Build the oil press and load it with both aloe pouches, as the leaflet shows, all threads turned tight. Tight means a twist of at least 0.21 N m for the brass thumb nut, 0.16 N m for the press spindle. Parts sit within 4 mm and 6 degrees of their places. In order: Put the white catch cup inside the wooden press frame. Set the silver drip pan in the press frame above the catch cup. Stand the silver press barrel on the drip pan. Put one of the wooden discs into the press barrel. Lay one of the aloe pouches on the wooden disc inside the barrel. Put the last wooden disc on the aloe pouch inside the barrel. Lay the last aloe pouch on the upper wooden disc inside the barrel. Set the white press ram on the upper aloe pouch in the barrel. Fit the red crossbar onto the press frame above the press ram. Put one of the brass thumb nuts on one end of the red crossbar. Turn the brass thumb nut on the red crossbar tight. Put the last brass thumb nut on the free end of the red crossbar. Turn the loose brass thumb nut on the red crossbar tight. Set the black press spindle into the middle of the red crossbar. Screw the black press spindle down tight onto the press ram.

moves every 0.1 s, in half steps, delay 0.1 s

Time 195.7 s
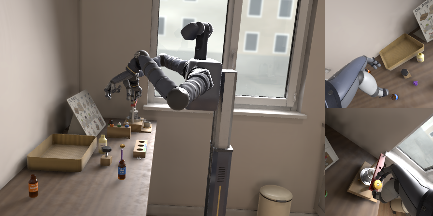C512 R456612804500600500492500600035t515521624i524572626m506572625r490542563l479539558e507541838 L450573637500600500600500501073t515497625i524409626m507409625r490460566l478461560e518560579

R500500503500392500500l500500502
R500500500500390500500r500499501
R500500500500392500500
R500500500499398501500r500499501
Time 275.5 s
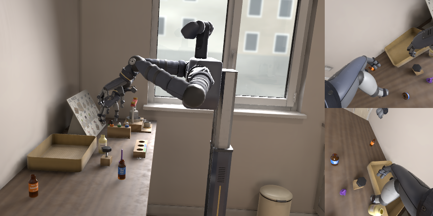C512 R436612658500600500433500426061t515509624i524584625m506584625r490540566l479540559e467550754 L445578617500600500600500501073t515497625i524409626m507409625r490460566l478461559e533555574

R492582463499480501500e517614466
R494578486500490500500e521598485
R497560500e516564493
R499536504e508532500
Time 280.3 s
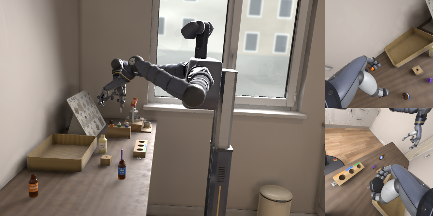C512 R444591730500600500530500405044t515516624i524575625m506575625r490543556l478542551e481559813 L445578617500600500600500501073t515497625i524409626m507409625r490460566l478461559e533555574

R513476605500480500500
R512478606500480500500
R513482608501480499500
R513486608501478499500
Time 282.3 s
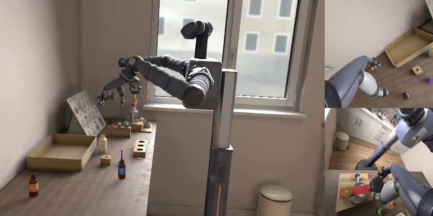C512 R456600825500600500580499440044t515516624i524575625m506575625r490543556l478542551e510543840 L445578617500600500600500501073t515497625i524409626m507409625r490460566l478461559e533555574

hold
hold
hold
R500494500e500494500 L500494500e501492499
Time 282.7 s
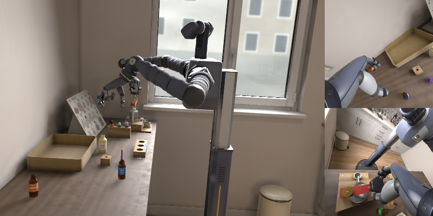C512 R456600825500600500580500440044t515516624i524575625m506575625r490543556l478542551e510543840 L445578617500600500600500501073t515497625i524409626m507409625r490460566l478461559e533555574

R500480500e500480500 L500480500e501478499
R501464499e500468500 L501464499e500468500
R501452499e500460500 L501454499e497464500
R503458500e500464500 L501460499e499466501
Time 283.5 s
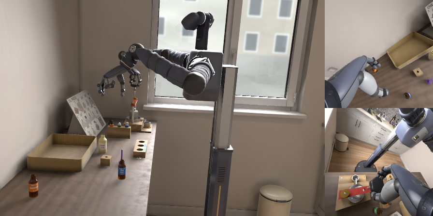C512 R456585825500600500580500440044t515516624i524575625m506575625r490543556l478542551e510529840 L445563617500600500600500501073t515497625i524409626m507409625r490460566l478461559e533541574

hold
hold
hold
hold
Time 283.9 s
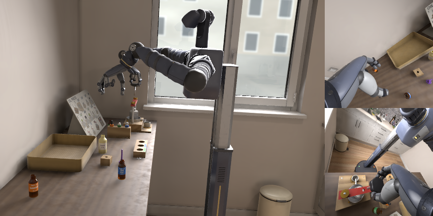C512 R456585825500600500580500440044t515516624i524575625m506575625r490543556l478542551e510528840 L445563617500600500600500501073t515497625i524409626m507409625r490460566l478461559e533540574

R500512500
R501528499500498500500
R501534499
R500530500
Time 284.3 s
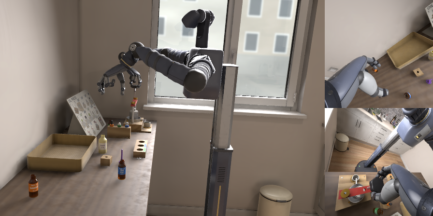C512 R456590824500600500581500441044t515516624i524575625m506575625r490543556l478542551e510530839 L445563617500600500600500501073t515497625i524409626m507409625r490460566l478461559e533540574

R500516500
R500504500501500501500
hold
hold
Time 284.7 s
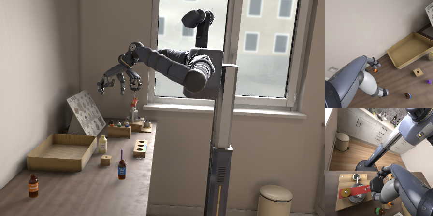C512 R456592825500600500581500441044t515516624i524575625m506575625r490543556l478542551e510531839 L445563617500600500600500501073t515497625i524409626m507409625r490460566l478461559e533540574

hold
hold
R500512500
R501526499
R501532499
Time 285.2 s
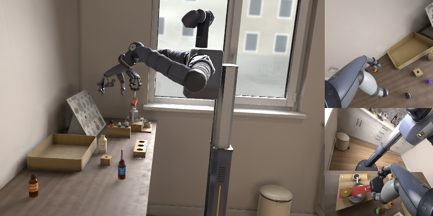C512 R456594825500600500581500441044t515516624i524575625m506575625r490543556l478542551e509532839 L445563617500600500600500501073t515497625i524409626m507409625r490460566l478461559e533540574

R500532500499500501500
R500532500
R499532499
R500530500
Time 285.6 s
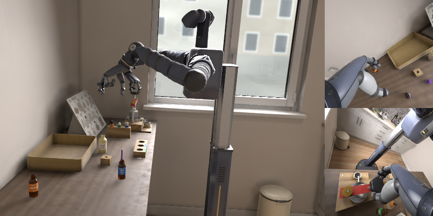C512 R456601825499600500581500441044t515516624i524575625m506575625r490543556l478542551e508534839 L445563617500600500600500501073t515497625i524409626m507409625r490460566l478461559e533540574

R500526500e492502497
R500514500
R501504499500500500500
hold
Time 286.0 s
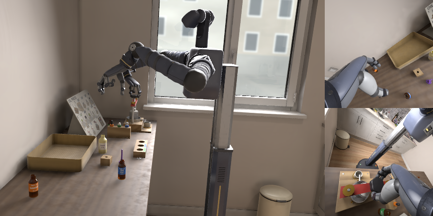C512 R456606825499600500581500441044t515516624i524575625m506575625r490543556l478542551e507534838 L445563617500600500600500501073t515497625i524409626m507409625r490460566l478461559e533540574

R500502500 L500500500
R500502500500504500500
R500502500500532500500
R500502500499562499500
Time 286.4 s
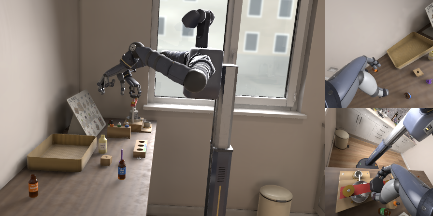C512 R456606824499600500575501433044t515516624i524575625m506575625r490543556l478542551e509535839 L445563617500600500600500501073t515497625i524409626m507409625r490460566l478461559e533540574

R500502500499590499500
R500502500500608500500e578498536
R500502500500616500500
R500502503499616501500
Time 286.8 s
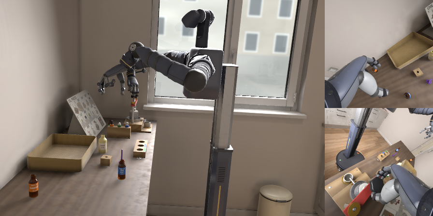C512 R456606824500600501509501400044t515516624i524575625m506575625r490543556l478542551e524535846 L445563617500600500600500501073t515497625i524409626m507409625r490460566l478461559e533540574

R500502503499616501500
R501502501497614500500
R501502501497600500500
R501502501499584501500
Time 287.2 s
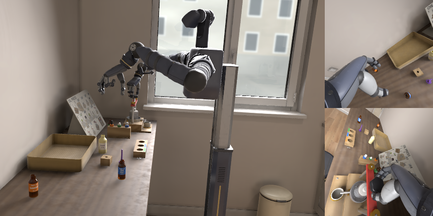C512 R456606825500600500434500425044t514516624i524575625m506575625r490543556l478542551e545535849 L445563617500600500600500501073t515497625i524409626m507409625r490460566l478461559e533540574

R501502501500576500500
R501502501500572500500
R501502501500566500500
R501502501500564500500e517506500 Le501500501
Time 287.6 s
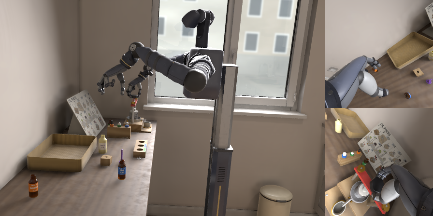C512 R456606825500600500405500470044t515516624i524575625m506575625r490543556l478542551e553535849 L445563617500600500600500501073t515497625i524409626m507409625r490460566l478461559e533540574

R503502500500566500500
R503502500500568500500
R503502500500570500500
R500502500500574500500
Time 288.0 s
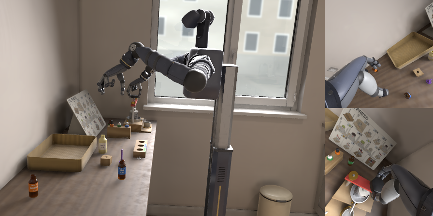C512 R456606825500600500402500520044t514517624i524575625m506575626r490543556l478542551e552535849 L445563617500600500600500501073t515497625i524409626m507409625r490460566l478461559e533540574

R501502499500586500500
R503502500501598499500
R501502499501608499500
R501502499501614499500e384496482
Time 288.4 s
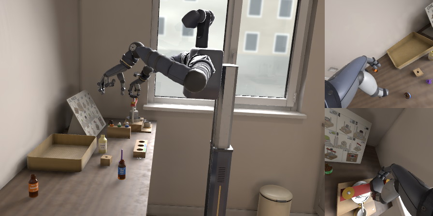C512 R456606825499600500439500579044t515517624i524575625m506575626r490543556l478542551e537536849 L445563617500600500600500501073t515497625i524409626m507409625r490460566l478461559e533540574

R501502499500616497500
R501502499500616497500
R501502499500616497500e406504464
R501502499500616497500
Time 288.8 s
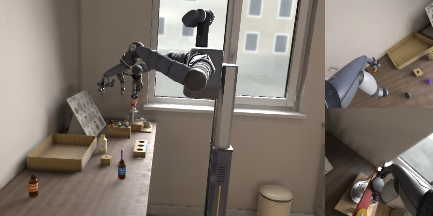C512 R456606825499600500521500598044t515517624i524575625m506575626r490543556l478542551e516536842 L445563617500600500600500501073t515497625i524409626m507409625r490460566l478461559e533539573

R501502499500604497500
R501502499500584497500t503519496i498490498m500490497
R501502499500552497500t501508499i499496499m500496499
Rt500499500i500501500m500501500
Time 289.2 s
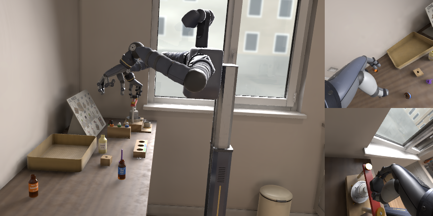C512 R456606825500600501573500568044t515516624i524575625m506575626r490543556l478542551e507538838 L445563617500600500600500501073t515497625i524409626m507409625r490460566l478461559e533539574

Rt500498500i500502500m500502500
Rt500497500i500503500m500503500
Rt500497500i500504500m500504500
Rt500496500i500505500m500505500r500499504l500499503
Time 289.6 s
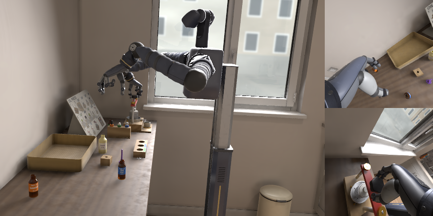C512 R456606825500600501574499567051t514513624i524579625m506579626r490543556l478542551e507538838 L445563617500600500600500501073t515497625i524409626m507409625r490460566l478461559e533539574

Rt501498500
R500498500497498500500r500498507l501498506
R500498500497474500500l500499503e508492506
R500500500500444500500r500501503l500500503
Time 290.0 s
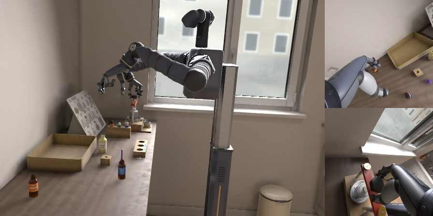C512 R456606824500600499569500573057t515511624i524582625m506582626r490541563l478540556e507538838 L445563617500600500600500501073t515497625i524409626m507409625r490460566l478461559e533539574

R501498501500416500500r500500502l500500502
R501498501500396500500r500500502e552484527
R501498501500388500500
R500500500500386500500r500499501l500500501
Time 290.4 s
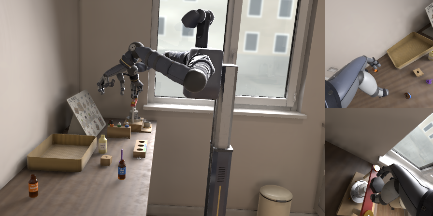C512 R456606825501600500502500600057t515511624i524582625m506583626r490541565l478540558e518535843 L445563617500600500600500501073t515497625i524409626m507409625r490460566l478461559e533539574

R501500501500386500500
R501500501497386500500
R501500501497388500500l501499501
R501498501499392501500
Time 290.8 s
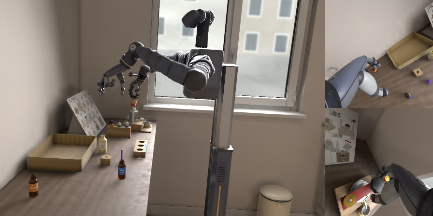C512 R456606825502600500426501567057t515511624i524582625m506583626r490540566l478540559e541535849 L445563617500600500600500501073t515497625i524409626m507409625r490460566l478461559e533539574

R500498500500404503500
R499498501499420501500
R499500501500430500500
R497500503499432501500e517502497
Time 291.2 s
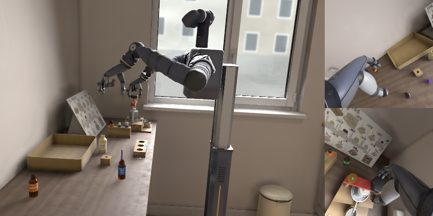C512 R456606824501600501400501508057t515511624i524582625m506583626r490540566l479539560e552535849 L445563617500600500600500501073t515497625i524409626m507409625r490460566l478461559e533539574

R499502504499434501500
R500500503500436500500
R500498503500436500500
R500500500500432500500
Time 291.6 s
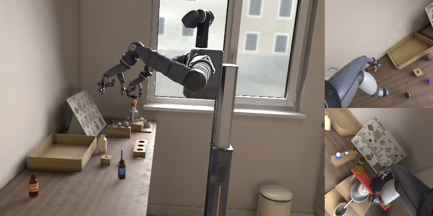C512 R456606825501600501408501461057t515511624i524582625m506583626r490540566l479539560e552535849 L445563617500600500600500501073t515497625i524409626m507409625r490460566l478461559e533540574

R499500499499428501500
R497500497499426501500
R499500499500414500500
R501500499500398500500e417498492
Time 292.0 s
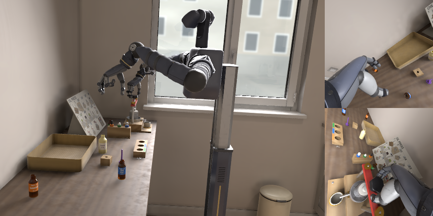C512 R456606825500600501445501417057t515511624i524582625m506583626r490540566l479539560e542535849 L445563617500600500600500501073t515497625i524409626m507409625r490460566l478461559e533540574

R499500499500388500500 Le500502500
R499500499500384500500e393498477
R499500499500384500500
R499498499500384500500e403494464
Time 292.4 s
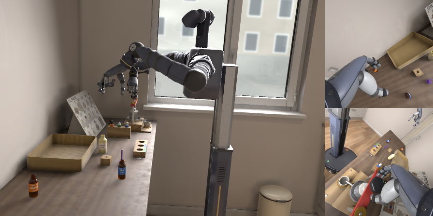C512 R456606825498600499527500404057t515511624i524582625m506583626r490540566l479539560e520535844 L445563617500600500600500501073t515497625i524409626m507409625r490460566l478461559e533539574

R503502500503384500500
R501498501503384500500t500501500i500499500m500499500
R503500500503394497500t500506500i500495500m500495500e449492471
R501502501504412499500
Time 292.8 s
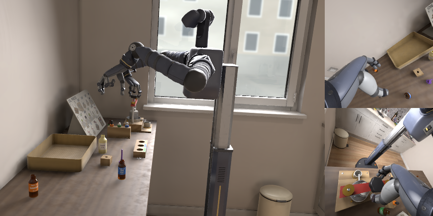C512 R456606824499600499590500456054t515512624i524581625m506581626r490540566l479539560e506535837 L445563617500600500600500501073t515497625i524409626m507409625r490460566l478461559e533539574

R500500503503442500500t500505500i500495500m500495500
R500500500500474500500t500504500i500495500m500494500
Rt500499500i499500500m500499500
Rt500508499i499497499m500496498r500500499l500500499
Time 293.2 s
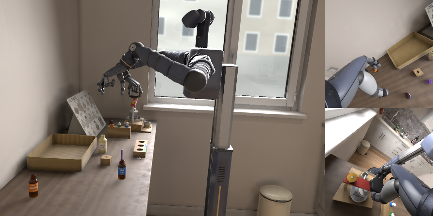C512 R456606824499600499598500481047t516515624i524577625m506577626r490540566l479539560e503534836 L445563617500600500600500501073t515497625i524409626m507409625r490460566l478461559e533539574

Rt500517497i499493499m500493497r500500497l500500497
Rt501522496i499490499m500490497l501500497
R500500500500508500500i499490499r500500497
R501500501500534500500t501521496i499488498m500488497r500500497l501501497
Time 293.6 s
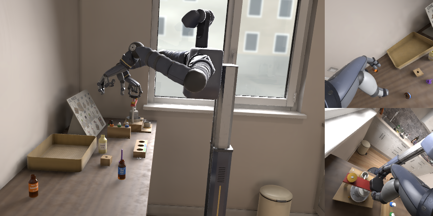C512 R456606825499600499598500479044t515518624i524577625m506576625r490540563l479539557e504534836 L445563617500600500600500501073t515497625i524409626m507409625r490460566l478461559e533540574

R501500501500564500500r500500497
R500502500500592500500r500500497l500500498e531502520
R500502500500608500500r500500497l500500498
R500500500500614500500
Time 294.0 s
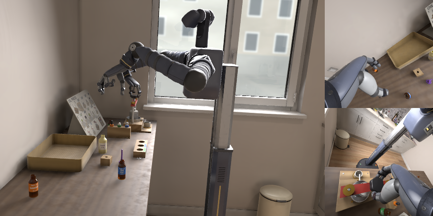C512 R456606825499600500566501425044t515518624i524576625m506576625r491540559l479540554e511535840 L445563617500600500600500501073t515497625i524409626m507409625r490460566l478461559e533539574

R500500500500614500500
R500502500500614500500r499501499l500501499
R500502500499616501500
R501502501499616501500
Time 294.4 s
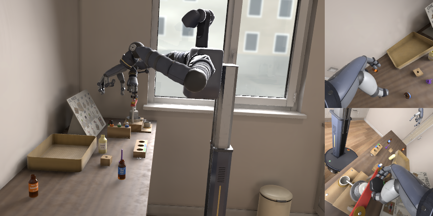C512 R456606825500600501485501401044t515517624i524576625m506576625r490540558l479541552e531536847 L445563617500600500600500501073t515497625i524409626m507409625r490460566l478461559e533539574

R500502500500610500500m500490498r500501499l500501499
R500500500500596500500
R500500500500582500500
R500502500500574500500t503522495m500489497r500502499e547502499
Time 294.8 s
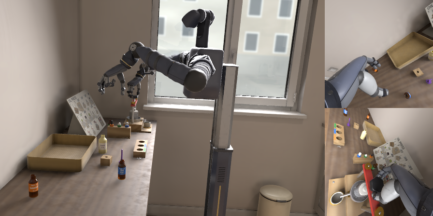C512 R456606825501600501422501437044t514517624i524576625m506576625r490541557l478542551e548535849 L445563617500600500600500501073t515497625i524409626m507409625r490460566l478461559e533539574

R500502500500570500500
R501502499500566500500
R501502499500564500500
R500502500500566500500
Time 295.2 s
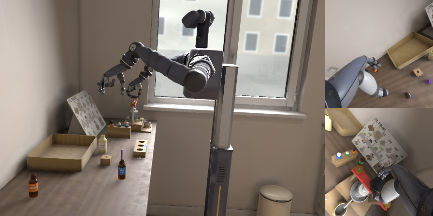C512 R456606825500600501402501482043t514518624i524576625m506576625r490543556l478542551e553535849 L445563617500600500600500501073t515497625i524409626m507409625r490460566l478461559e533540574

R500502500500568500500
R500502500500570500500
R500502500501574499500
R500502500500588497500
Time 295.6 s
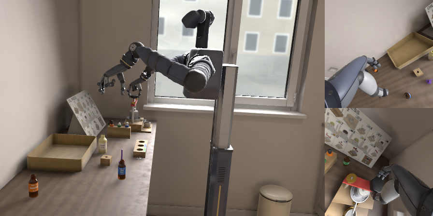C512 R456606825500600500406500534043t514518624i524576625m506576625r490543556l478542551e550535849 L445563617500600500600500501073t515497625i524409626m507409625r490460566l478461559e533540574

R500502500499600499500e419504498
R499502499501610499500t504522495e397498489 Le501492499
R499502499501614499500
R500500500501616499500e387500474
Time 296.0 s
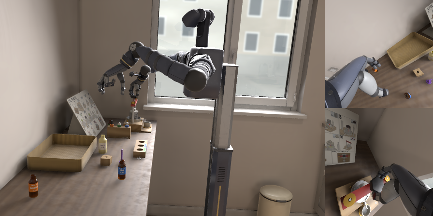C512 R456606825500600499458501591043t515518624i524576625m506576625r490543556l478542551e530535847 L445563617500600500600500501073t515497625i524409626m507409625r490460566l478461559e533539574

R500500500501618496500
R497500500501618496500
R497500500500614497500e424506466
R500500500499600499500
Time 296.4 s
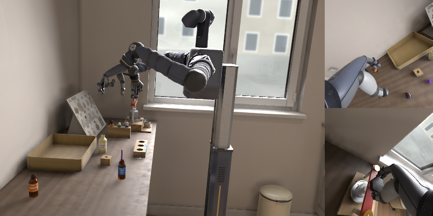C512 R456606825499600499542501591043t515518624i524576625m506576625r490543556l478542551e512536840 L445563617500600500600500501073t515497625i524409626m507409625r490460566l478461559e533540574

R500500500499582499500t503518497i499491499m500491498
R500500500500550497500t501507499i500497499m500497499
Rt500499500i500501500m500501500
Rt500498500i500502500m500502500
